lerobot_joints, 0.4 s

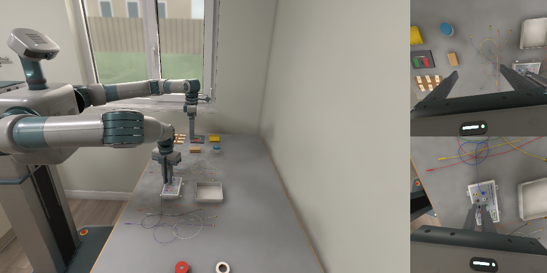R joints 102 18 -117 106 -85 64 19, 550 -44 50, 0 0 -100, 90 -43 0, 15. L joints 91 35 -81 89 -89 100 -125, 665 206 197, 0 0 -100, 0 -100 0, 128. Torso joints 690. Camera 671 -875 676, 6 90 -42, 100 -5 2
{"right_j1.pos": 101.5, "right_j2.pos": 18.0, "right_j3.pos": -117.4, "right_j4.pos": 105.7, "right_j5.pos": -85.2, "right_j6.pos": 64.2, "right_j7.pos": 19.1, "right_grip.pos": 11, "left_j1.pos": 91.3, "left_j2.pos": 34.6, "left_j3.pos": -80.5, "left_j4.pos": 88.9, "left_j5.pos": -89.3, "left_j6.pos": 100.2, "left_j7.pos": -125.5, "left_grip.pos": 100, "t1.pos": 690.2}

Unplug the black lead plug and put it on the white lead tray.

{"right_j1.pos": 101.4, "right_j2.pos": 18.0, "right_j3.pos": -117.5, "right_j4.pos": 105.7, "right_j5.pos": -85.6, "right_j6.pos": 64.0, "right_j7.pos": 19.6, "right_grip.pos": 11, "left_j1.pos": 91.3, "left_j2.pos": 34.6, "left_j3.pos": -80.5, "left_j4.pos": 88.9, "left_j5.pos": -89.3, "left_j6.pos": 100.2, "left_j7.pos": -125.5, "left_grip.pos": 100, "t1.pos": 690.2}
